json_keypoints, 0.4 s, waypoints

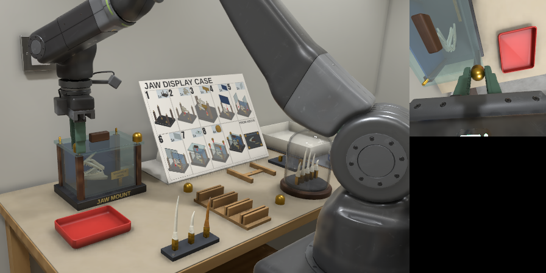R 666 171 152, 0 0 -100, -99 15 0, 24. Base. Camera -178 545 436, 72 -64 -27, -66 -75 4
{"arm": {"points": [665.9, 170.8, 272.1, 687.4, 167.6, 152.0, 643.9, 174.2, 152.1]}, "base": [0.0, 0.0, 0.000]}

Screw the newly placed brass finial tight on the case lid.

{"arm": {"points": [666.4, 170.7, 272.1, 684.6, 147.8, 152.1, 647.6, 193.8, 152.2]}}
